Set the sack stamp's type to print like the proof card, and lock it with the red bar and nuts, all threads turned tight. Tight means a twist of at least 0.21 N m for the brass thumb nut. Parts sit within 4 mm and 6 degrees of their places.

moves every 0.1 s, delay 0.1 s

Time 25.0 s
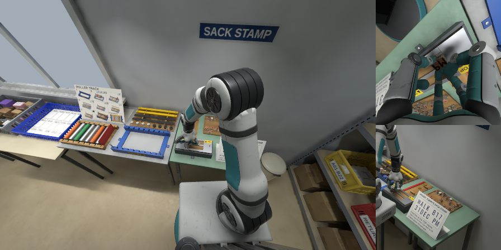C552 R501688358500600496518504598016t500476647i526491609m507510646r493510646l474492608e526543305

hold
Rt500493500m505507500r496506500
Rt500487499r495507500
Rt500485498m505507500r495507500
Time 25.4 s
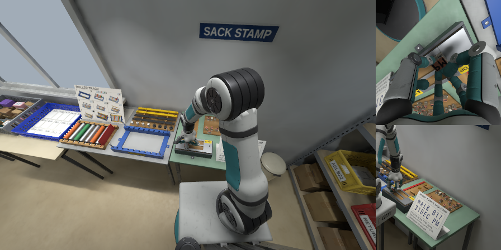C552 R501688358500600497519503598018t500475647i526491609m508511646r493511646l474492608e526543305

Rt500495500
Rt500504501m500500501r499500501
Rt500508501r501498501
Rm498498500
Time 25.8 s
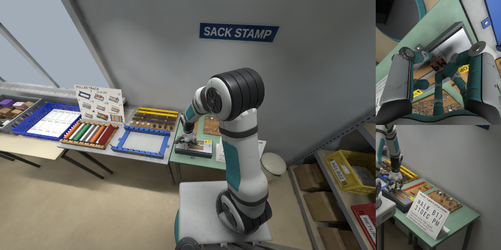C552 R501688358500600497519503598036t500464646i526491609m512517646r488517646l474492608e526543305

Rt500503500
hold
Rt500501500
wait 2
R501496499
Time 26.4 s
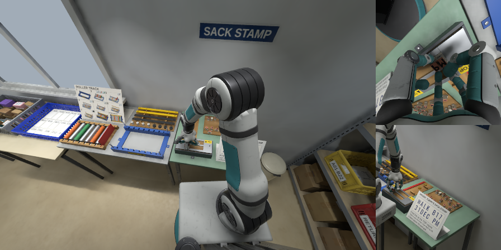C552 R501688358500600497519503598027t500471647i526491609m511515647r489515647l474492608e526543305

R501493499
R501490499
R503488501
R514490508
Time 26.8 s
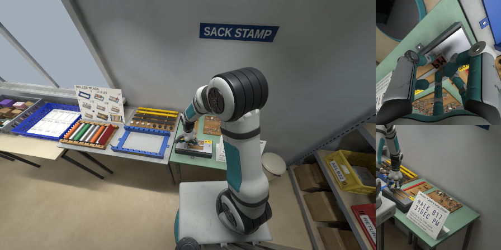C552 R501685358500600497519503598027t500471647i526491609m511515647r489515647l474492608e527542303

R527492517
R541495528500504500500
R552497535500509500500
R557499538500521499500
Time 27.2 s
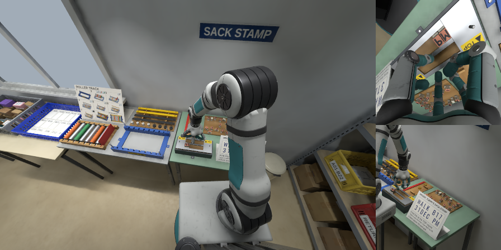C552 R511682365500600497521503598027t500471647i526491609m511515647r490515647l474492608e532542305

R558501538501534499500
R557504538501544498500
R557507538501550498500
R557510538501551498500
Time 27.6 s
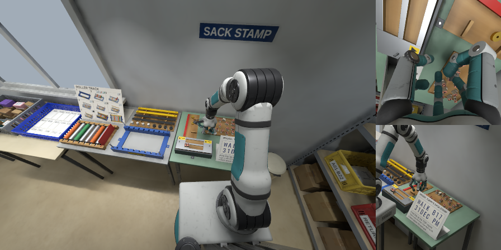C552 R538683384499600497569503572027t500472647i526491609m511515647r490515647l474492608e541547314

R557512538501551498500
R556514537501551498500
R555515537502551499500
R554516537502549499500
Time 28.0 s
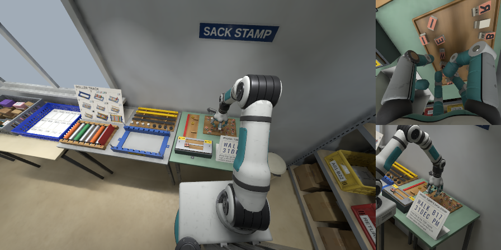C552 R562689401499600498600501505027t500472647i526491609m511515647r490515647l474492608e552557325

R552517536501545499500
R544515530501534499500
R532511521501522499500
R516505511501510499500
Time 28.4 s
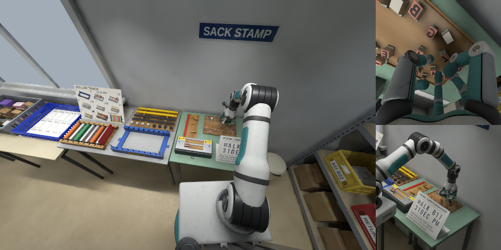C552 R582696415499600499586500449027t500472647i526491609m511515647r490515647l474492608e563572334

hold
R499498500
hold
R500499499
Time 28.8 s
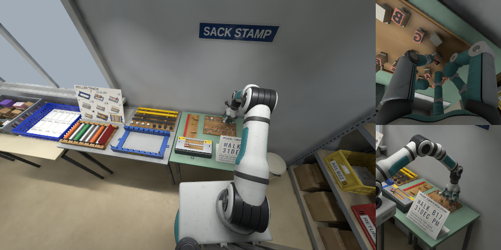C552 R585697417500600499583500445027t500472647i526491609m511515647r490515647l474492608e565576336

hold
R500503499
R500510499
R500514499
R500513499
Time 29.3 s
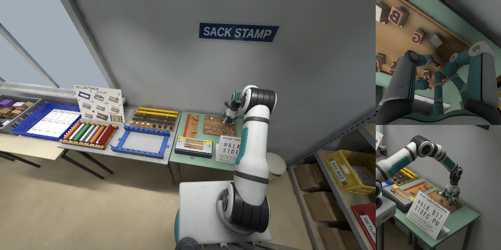C552 R585700417500600499583500445027t500472647i526491609m511515647r490515647l474492608e565577337

R500507499
R499502498
hold
R500499499
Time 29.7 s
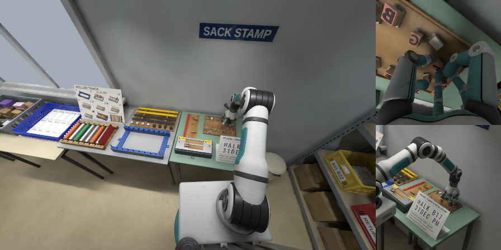C552 R585703417500600499583500445027t500472647i526491609m511515647r490515647l474492608e565579337

hold
Rt500506500m496495500r503495500
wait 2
Rt500503500r502497499
Rt500504499m498496499r503496499
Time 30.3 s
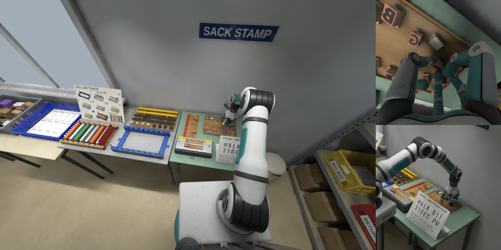C552 R585703417500600499583500445019t500476647i526491609m508512647r491512647l474492608e565579337

Rt500505499m498495498r504495498
Rt500506498m497493497r505494497
Rt500508497m497493497r505493496
R500500499t500509496m496493496r505493495
Rt500510495m495493495r503494495
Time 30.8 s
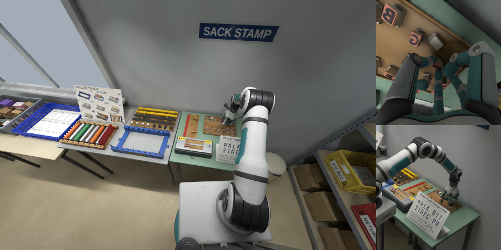C552 R585703417500600500583500445017t500476648i526491609m508510647r493510648l474492608e565579338

hold
hold
R491487494
R481473488
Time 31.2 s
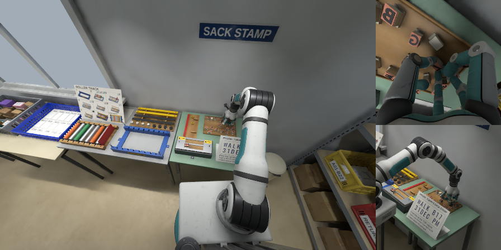C552 R585703417500600500583500445016t500477647i526491609m507510647r493511647l474492608e565579337

R466463481500496500500
R455462475499490500500
R448463472498477501500
R446467470497465501500
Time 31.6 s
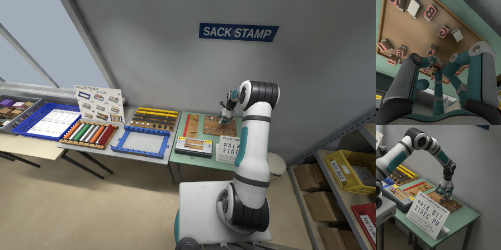C552 R571690409500600499587500450016t500477647i526491609m507510647r493511646l474492608e558564330

R444473468497456502500
R442479467496450503500
R441486467496448504500
R439492467496448504500
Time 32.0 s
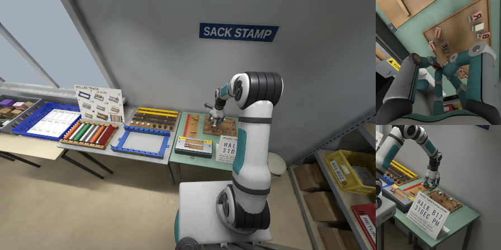C552 R551679398500600496600500500016t500477647i526491609m507510647r493511646l474492608e547551320

R439497466497448505500
R439500466497449506500
R440504466497451506500
R443507467497455506500
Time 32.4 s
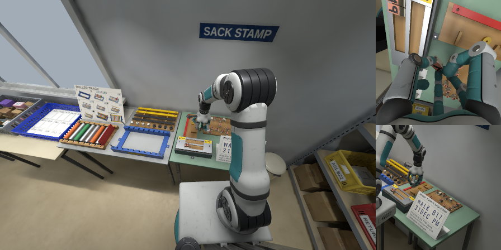C552 R522676382499600491565508575016t500477647i526491609m507510647r493511646l474492608e536546313

R453507473497466505500
R465505480498479504500
R481502489499490503500
R495500496
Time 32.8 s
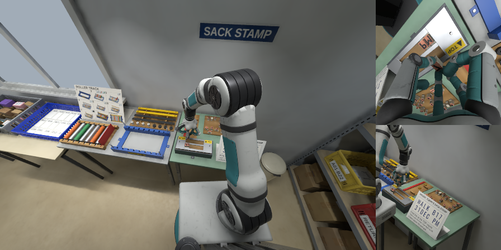C552 R502679371499599487522513597016t500477647i526491609m507510647r493511646l474492608e528546310

hold
hold
R501505499500501501500
R501511498499503502500
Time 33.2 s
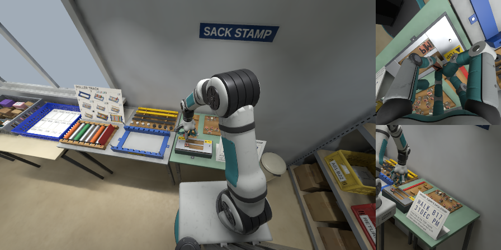C552 R499680369498599486516514598016t500477647i526491609m507510647r493511646l474492608e527546310

R502512498
R501510499
R501507499
R501505499
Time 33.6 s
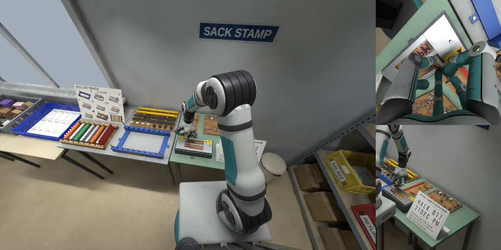C552 R499685369496599485519516597016t500477647i526491609m507510647r493511646l474492608e526548313

R501503500
R501501501502500500500
R501501499505500499500
R501501497507500499500
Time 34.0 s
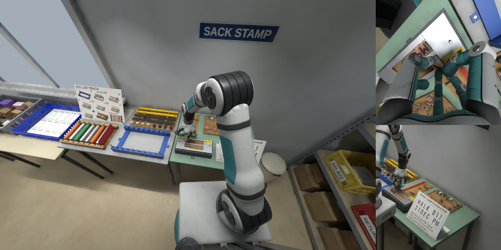C552 R499687369496599486519515597016t500477647i526491609m507510647r493511646l474492608e526549314

R500501496508500499500
R500501496508500499500
R499500497506500499500
R499500498
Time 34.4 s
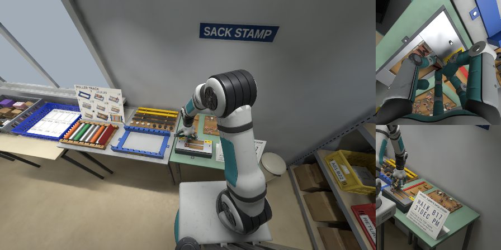C552 R499687369498600497519503598016t500477647i526491609m507510647r493511646l474492608e526547310

hold
hold
hold
Rt500493500m505507500r495507500
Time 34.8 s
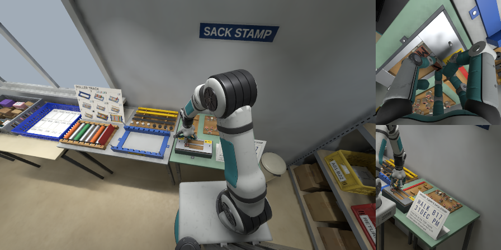C552 R499688369498600499519501598016t500477647i526491609m507510647r493511646l474492608e525546309

Rt500489499
Rt500487499m505507500r495507500
Rt500495500
Rt500500502m500500501r500500501
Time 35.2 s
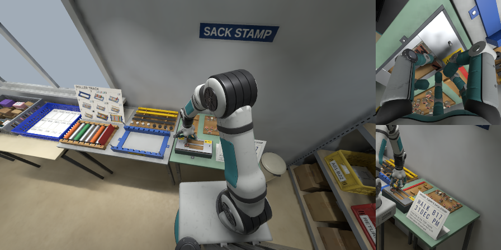C552 R499688369498600499519501598030t500470645i526491609m511516646r488516646l474492608e525546309

Rt500506503
Rm499498500r501498500
hold
hold
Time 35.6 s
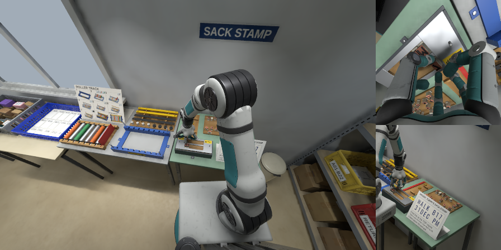C552 R499688368498600499519501598029t500473648i526491609m512516647r488517647l474492608e525546309

R501496499t500501500
R501493499m500501500
R501490499
R503488501
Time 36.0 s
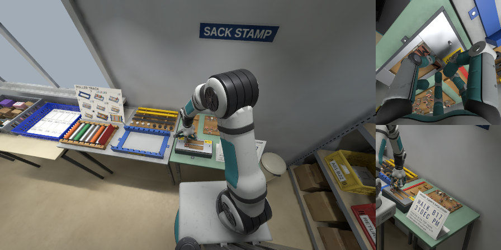C552 R499686368498600499519501598027t500475648i526491609m511516647r488516646l474492608e526546309

R513488508
R526490518
R540491528500503500500
R550492535501509500500
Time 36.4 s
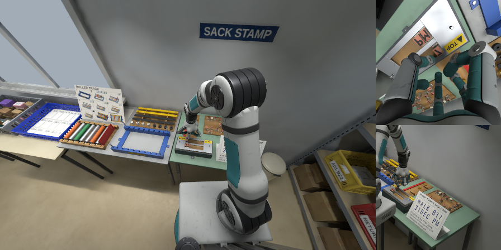C552 R506682374498600499519501598027t500475648i526491609m511516647r488516646l474492608e529544308

R556495538502521499500
R557499539502533498500
R556503539503543498500
R555507538505548498500
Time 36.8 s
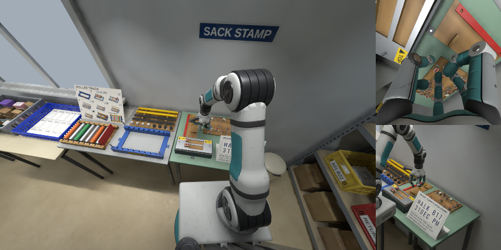C552 R529681391499600501553499584027t500475648i526491609m511517647r488516646l474492608e538548315

R555511538506550499500
R555515538506550499500
R554518538506550500500
R553519537507549501500
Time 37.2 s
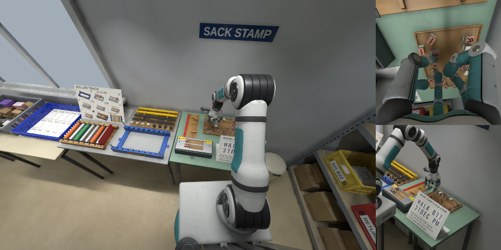C552 R553686408504600507596494526027t500475648i526491609m511517647r488516646l474492608e547556324

R552520537508548502500
R550521535508544502500
R542518529506532502500
R531514521504520501500
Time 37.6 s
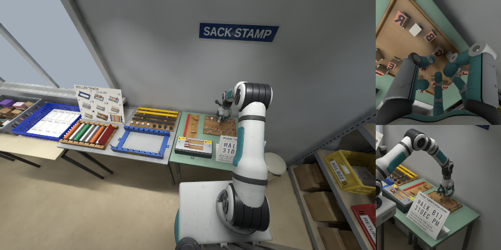C552 R572694422507599512594498466027t500475648i526491609m511517647r488516646l474492608e556570334

R516507511503510500500
hold
hold
hold
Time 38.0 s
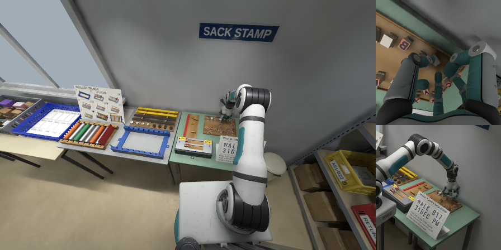C552 R581698428508599515586500449027t500475648i526491609m511517647r488516646l474492608e560576337

hold
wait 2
R499499499
hold
hold
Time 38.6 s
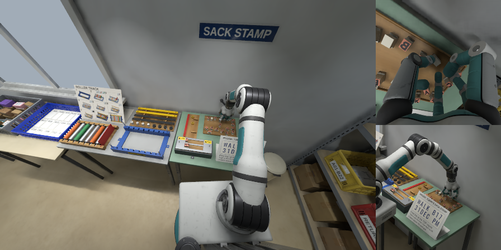C552 R580698428509599515586500449027t500475648i526491609m511517647r488516646l474492608e560576337

hold
R500506499
R500513499
R500514499
R500510500
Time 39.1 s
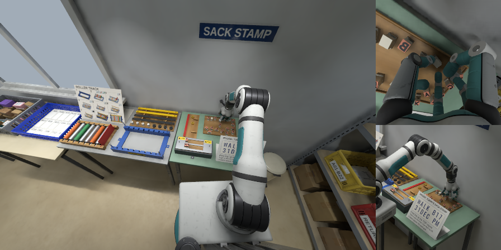C552 R580700428509599515586500449027t500475648i526491609m511517647r488516646l474492608e560578338

R500505499
hold
R500499499
hold
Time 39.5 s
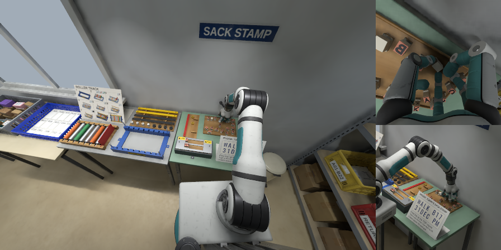C552 R580704428509599515586500449027t500475648i526491609m511517647r488516646l474492608e560580339

Rt500503499m496493500r505493500
hold
Rt500502499r504495500
Rm497497499r503496499
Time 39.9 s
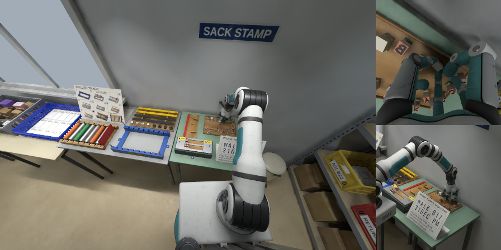C552 R580704428509599515586500449019t500476648i526491609m509512648r492512647l474492608e560580339

Rt500503498m496496498r503495498
Rt500505497m496495497r503494497
Rt500506496m496494496r503494497
Rt500508496m496494495r504494496
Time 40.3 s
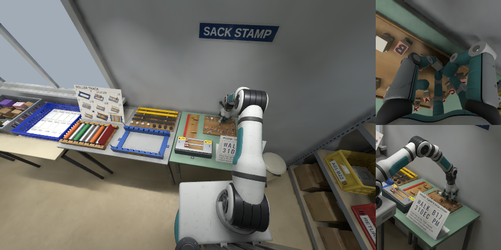C552 R580704428509599515586500449017t500476647i526491609m507510647r492510647l474492608e560580339

Rt500509496
hold
hold
R497484495
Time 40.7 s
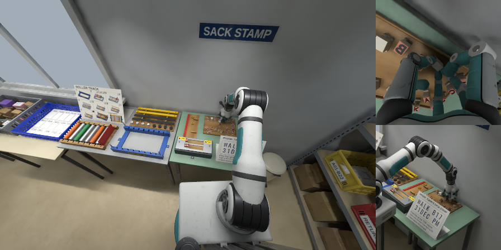C552 R580704428509599515586500449016t500476646i526491609m507510646r493510647l474492608e560580339

R492469489
R483457479500498500500
R475454468498494500500
R469455461496484500500
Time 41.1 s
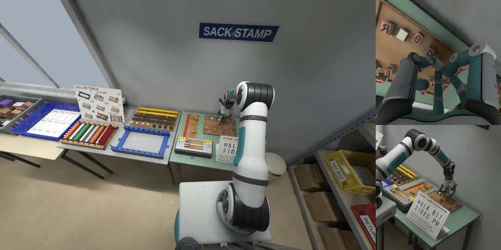C552 R575691422508599515587500451016t500476646i526491609m507510646r493510647l474492608e558569333

R465461457494474501500
R462467455493465502500
R459473454493459502500
R456481453494457503500
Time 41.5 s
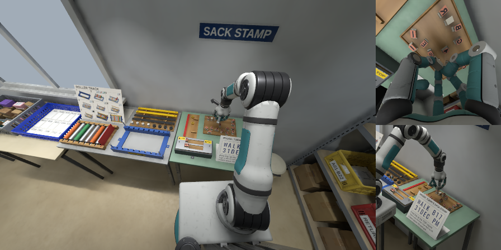C552 R559675403502600510600499491016t500476646i526491609m507510646r493510647l474492608e552551319

R453489453494457504500
R451497454495456505500
R450503455496456506500
R450508456497456507500
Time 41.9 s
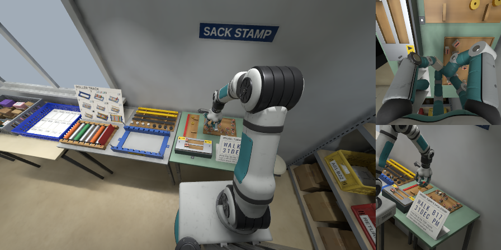C552 R539671384494600501585505552016t500476646i526491609m507510646r493510647l474492608e545542307

R450511458498457508500
R450515459499459509500
R451516461500462509500
R460515467500472507500
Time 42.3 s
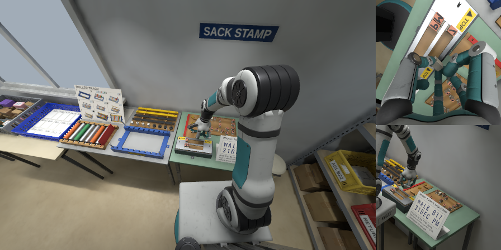C552 R517677366485599493539513591016t500476646i526491609m507510646r493510647l474492608e539539303

R471512476500482505500
R485507487500491503500
hold
R500499499
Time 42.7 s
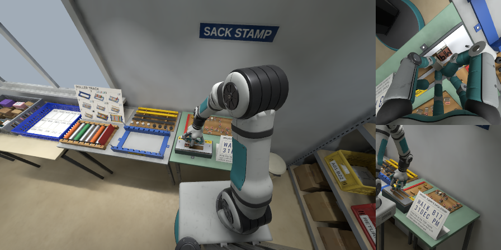C552 R507681357482598489516514598016t500476646i526491609m507510646r493510647l474492608e535540303

hold
R500499499500501500500
R500500499500504496500
R500502499500506493500
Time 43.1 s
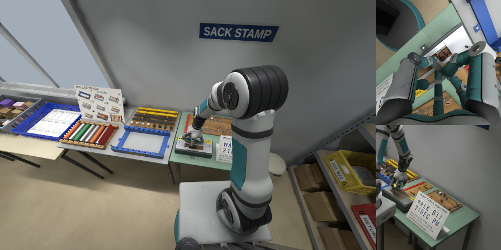C552 R506681357482598489517514597016t500476646i526491609m507510646r493510647l474492608e534540303

R500506499500504494500
R500509499
R500510499
R500510499
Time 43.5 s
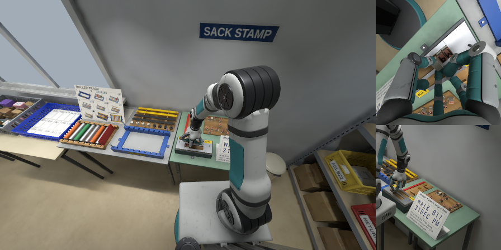C552 R506684357488599490523513596016t500476646i526491609m507510646r493510647l474492608e532541304

R500508499
R500505499
R501502500
R501501501502500500500
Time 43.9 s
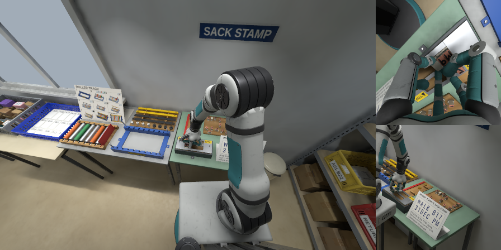C552 R506688357488599490523513596016t500476646i526491609m507510646r493510647l474492608e531543307

R501501500504500499500
R500501498507500499500
R499502497509500499500
R499502496509500499500
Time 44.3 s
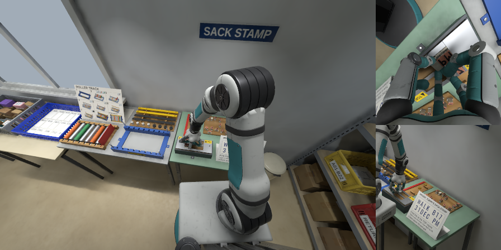C552 R505689357489599497523506597016t500476646i526491609m507510646r493510647l474492608e531542306

hold
R500499499502500500500
hold
hold
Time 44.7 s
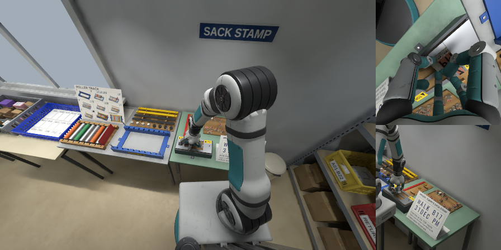C552 R505689357490599503523499597016t500477646i526491609m507510646r493510647l474492608e530541303

hold
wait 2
R501499498
hold
hold
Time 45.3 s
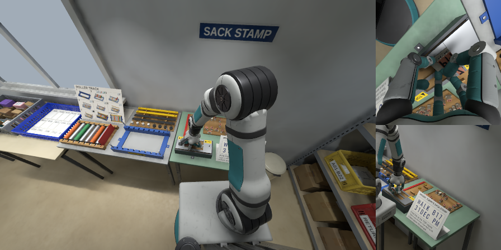C552 R505689357490599503523499597016t500477646i526491609m507510646r493510647l474492608e530541303

hold
Rt500493500m505507500r495507500
Rt500489500
Rt500487499m505507500r495507500
Rt500497500m504505501
Rt500504500m501502501r499501500
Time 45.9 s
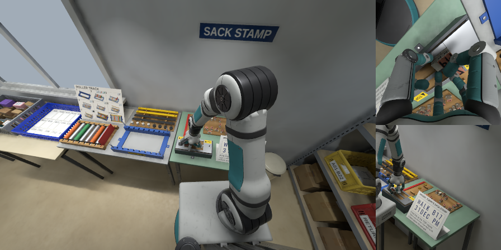C552 R505689357490599503523499597032t500467646i526491609m511516646r489516647l474492608e530541303

Rt500506501m500500501
Rm499499500
hold
Rt500501500
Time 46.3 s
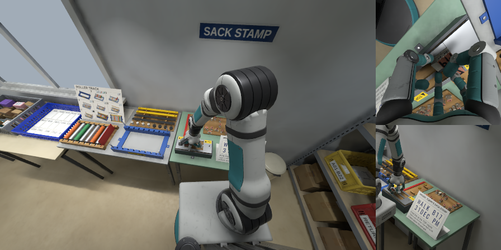C552 R505689357490599503523499597032t500471647i526491609m512517647r488517646l474492608e530541303

Rm500499500r500499500
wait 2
R501496499
R501493499
R502490499
R503488501
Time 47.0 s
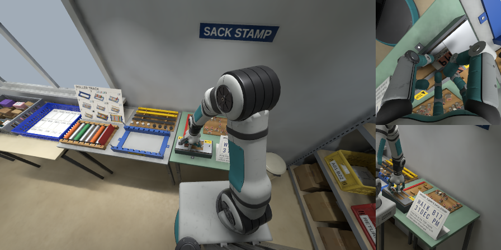C552 R505687357490599503523499597030t500471647i526491609m512516646r488516646l474492608e531540302

R512488507
R524490514
R538491523500499500500
R548492530500496499500
